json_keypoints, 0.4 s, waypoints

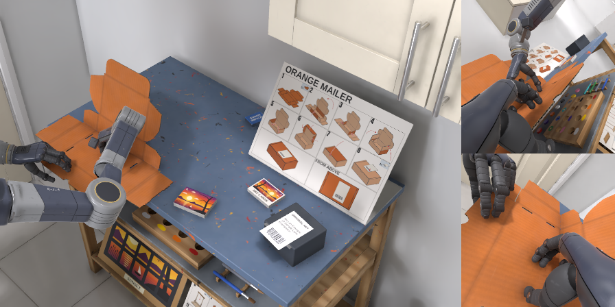R 579 -43 797, 0 0 -100, 18 98 0, 39, tips 15 20 124, 24 74 125, 6 74 125, -10 41 66, -22 39 59. L 448 51 776, 43 -51 -74, -48 57 -67, 60, tips 15 -10 124, 24 -85 125, 6 -85 125, -10 -40 66, -22 -39 60. Base. Camera -202 -1172 2039, 56 48 -68, 65 -76 0
{"right": {"points": [579.7, -43.2, 917.1, 574.2, -72.1, 797.1, 584.6, -14.0, 797.1], "thumb": [15.1, 19.5, 124.0], "index": [24.1, 73.6, 125.1], "middle": [6.1, 73.6, 124.9], "ring": [-9.9, 40.5, 65.7], "little": [-21.6, 38.7, 59.3]}, "left": {"points": [396.5, 111.8, 864.9, 428.8, 73.2, 748.9, 467.2, 27.8, 802.2], "thumb": [15.1, -9.7, 124.3], "index": [23.6, -84.6, 125.3], "middle": [6.0, -84.6, 125.1], "ring": [-9.8, -40.4, 66.2], "little": [-21.6, -39.2, 59.8]}, "base": [0.0, 0.0, 0.000]}

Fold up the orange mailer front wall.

{"right": {"points": [579.7, -43.3, 907.6, 574.0, -73.3, 787.7, 584.5, -14.5, 787.4], "thumb": [15.1, 19.2, 124.0], "index": [23.9, 74.4, 125.2], "middle": [6.1, 74.6, 125.9], "ring": [-9.9, 40.7, 65.6], "little": [-21.4, 38.7, 59.2]}, "left": {"points": [408.6, 110.2, 906.6, 439.5, 73.2, 789.7, 478.6, 27.1, 841.9], "thumb": [15.3, -9.7, 124.3], "index": [23.7, -84.8, 125.3], "middle": [6.0, -84.9, 125.1], "ring": [-9.9, -40.4, 66.5], "little": [-21.4, -39.2, 59.9]}}
